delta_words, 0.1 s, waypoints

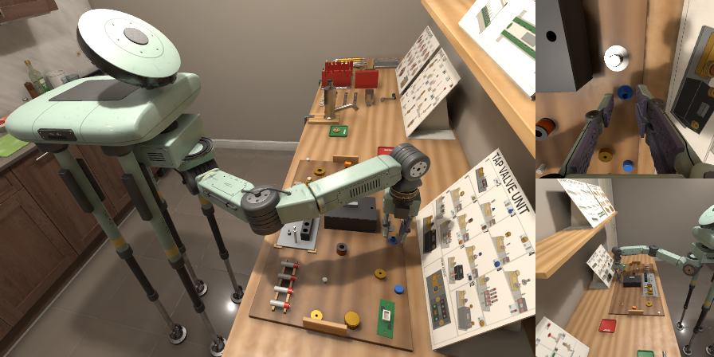R 281 674 582, -1 100 0, 96 1 -27, 30. Base. Camera 727, -7 60 80, 99 12 0

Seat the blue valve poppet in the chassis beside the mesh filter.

R right 0 tipaway 0 B500499500
